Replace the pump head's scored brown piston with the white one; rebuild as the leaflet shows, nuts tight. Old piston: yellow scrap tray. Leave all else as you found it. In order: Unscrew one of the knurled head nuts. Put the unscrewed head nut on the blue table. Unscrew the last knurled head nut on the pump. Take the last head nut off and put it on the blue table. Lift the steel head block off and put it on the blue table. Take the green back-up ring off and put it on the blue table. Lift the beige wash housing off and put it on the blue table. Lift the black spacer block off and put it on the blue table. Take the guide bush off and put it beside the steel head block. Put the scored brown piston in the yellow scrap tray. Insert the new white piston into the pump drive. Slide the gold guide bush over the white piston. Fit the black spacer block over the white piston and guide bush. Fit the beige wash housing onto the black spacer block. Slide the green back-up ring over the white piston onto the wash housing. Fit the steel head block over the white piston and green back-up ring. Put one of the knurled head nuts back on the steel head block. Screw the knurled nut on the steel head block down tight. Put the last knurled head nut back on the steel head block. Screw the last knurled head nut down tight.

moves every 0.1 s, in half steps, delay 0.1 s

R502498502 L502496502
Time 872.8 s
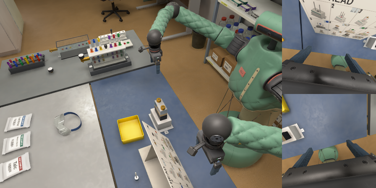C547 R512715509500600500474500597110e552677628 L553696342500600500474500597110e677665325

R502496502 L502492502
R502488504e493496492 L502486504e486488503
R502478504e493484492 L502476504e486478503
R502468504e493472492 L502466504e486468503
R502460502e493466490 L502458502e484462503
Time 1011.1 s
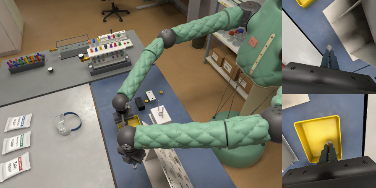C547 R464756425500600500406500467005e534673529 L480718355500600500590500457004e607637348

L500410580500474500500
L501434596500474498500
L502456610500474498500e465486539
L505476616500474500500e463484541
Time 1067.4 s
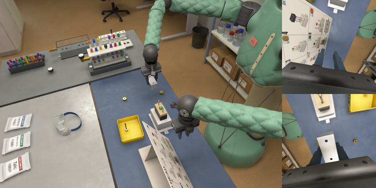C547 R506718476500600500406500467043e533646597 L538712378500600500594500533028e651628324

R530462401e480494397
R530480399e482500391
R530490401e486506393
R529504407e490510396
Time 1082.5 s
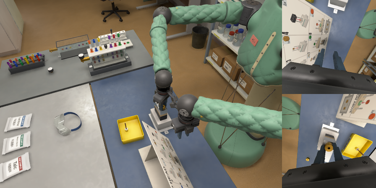C547 R519726433500600500428500430025e529653559 L538712379500600500594500533028e650627324

R504500502500614500500e501500486
R504500502500612500500
R504500502500614500500
R504500502500614500500e501502486
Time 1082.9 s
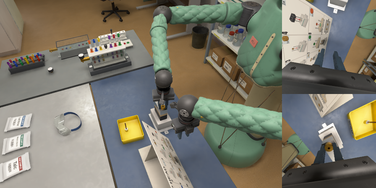C547 R519726434500600500400500503025e529651559 L538712378500600500594500533028e650628324

R504500502500612500500
R504500500500612500500
R504500500500614500500e499506488
R504500500500614500500
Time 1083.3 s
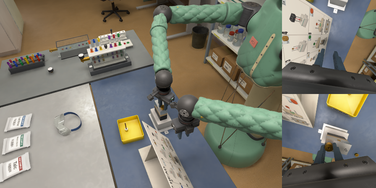C547 R519726433500600500432500574025e529650559 L538712378500600500594500533028e650629324

R502500500500614500500e501498484
R502500500500612500500
R502500500500614500500e501502488
R502500502500612500500
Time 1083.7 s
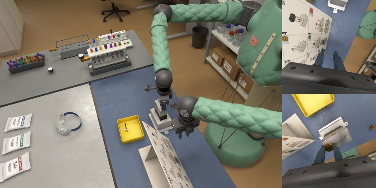C547 R519726433500600500506500600025e529648558 L538712378500600500594500533028e650628324

R502500502500614500500e501498486
R502500502500612500500
R502500502500614500500e501498486
R502500502500608500500
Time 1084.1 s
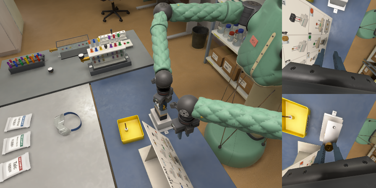C547 R519726433500600500582500557025e530646558 L538712378500600500594500533028e650628324

R502500502500568500500
R502500502500528500500
hold
hold
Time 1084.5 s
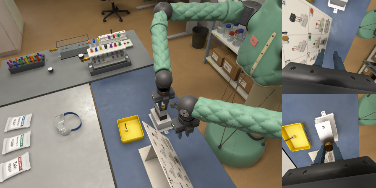C547 R519726433500600500595500530025e530645557 L538712378500600500594500533028e650627324

R502496502500500500500
hold
hold
hold
R502496504500500500500
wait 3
R502496502500500500510
R502496502500500500508
hold
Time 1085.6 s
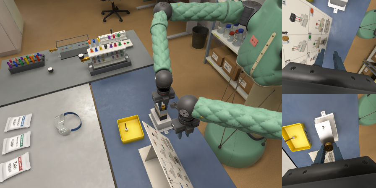C547 R519726433500600500596500529025e530645557 L538712378500600500594500533028e650627324

hold
hold
R502498504500472500500
R502500502500434500500
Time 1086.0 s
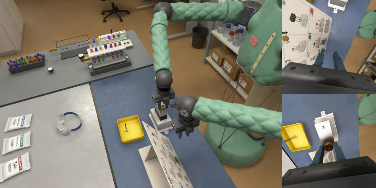C547 R519726433500600500595500530033e530645557 L538712378500600500594500533028e650627324

R502500502500406500500e499520486
R502500502500392500500
R502496502500388500500e499516490
R502496504500386500500
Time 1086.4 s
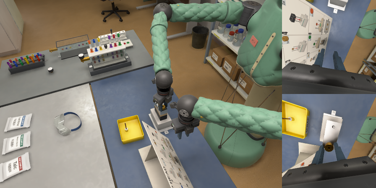C547 R519726433500600500564500577033e529647558 L538712378500600500594500533028e650628324

R500494502500386500500
R500498504500388500500e499520486
R502498502500388500500
R502496502500386500500e499518490
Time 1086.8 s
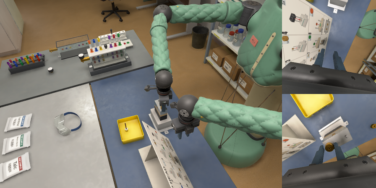C547 R519726433500600500479500598033e529649558 L538712378500600500594500533028e650628324

R502498504500388500500
R500496504500388500500e499518490
R502498502500386500500
R502496502500388500500e501510486
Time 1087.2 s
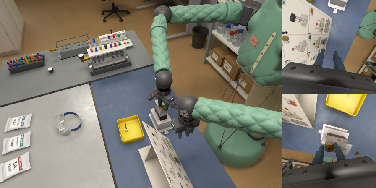C547 R519727433500600500421500561033e529651559 L538712378500600500594500533028e650627324

R502498502500388500500
R502496502500386500500e499514488
R502494502500388500500
R502496504500388500500e499514492
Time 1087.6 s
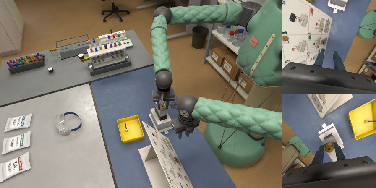C547 R519726433500600500403500476033e529652558 L538711378500600500594500533028e650626324

R502502504500388500500
R500494502500388500500e501510486
R502496502500388500500
R502496502498388500500e499512490
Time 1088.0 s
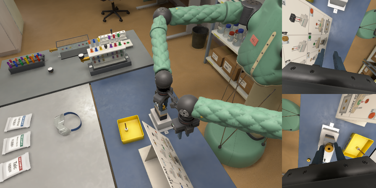C547 R519726433500600500441500419033e529653559 L538712378500600500594500533028e650627324

R502494502498388500500 Le482498505
R500496504500386500500e501510488
R502502504500388500500 Le488516503
R500492500500390500500
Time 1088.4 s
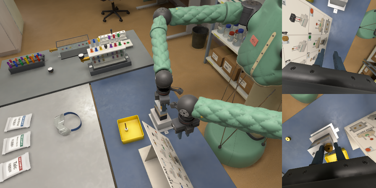C547 R519727433500600500526500403033e529654559 L538712379500600500594500533028e650629324

R502494502500386500500
R504502504500386500500
R500496504498408500500e499516492
R500496504498448500500 Le484504505
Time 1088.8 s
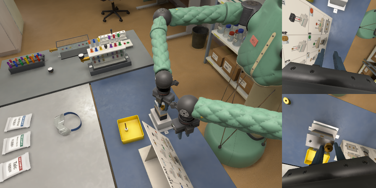C547 R519726433500600500582500443033e529656559 L538712378500600500594500533028e650628324

Re501502488
Le486514505
Re501500484
R502494502 Le482500503
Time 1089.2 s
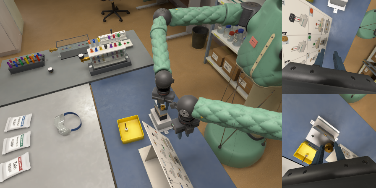C547 R519726433500600500593500464033e529655559 L538712378500600500594500533028e650628324

Re499522488
hold
hold
hold
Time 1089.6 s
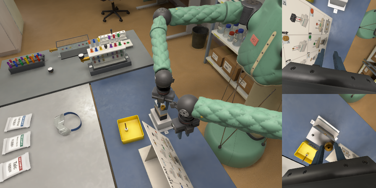C547 R519726433500600500593500463033e529655559 L538712378500600500594500533028e650627324

R502496502500500500488
hold
hold
hold
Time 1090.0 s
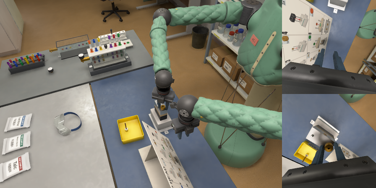C547 R519726433500600500593500463026e529655559 L538712378500600500594500533028e650627324

hold
hold
R502496502500520500500
R502496502500562500500
R502496502500598500500e501504486
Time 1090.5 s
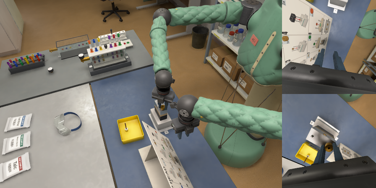C547 R519726433500600500589500455025e529655559 L538712378500600500594500533028e650627324

R502496502500612500500
R502496502500612500500
R502496502500612500500e499506486
R502496502500612500500 Le480500506
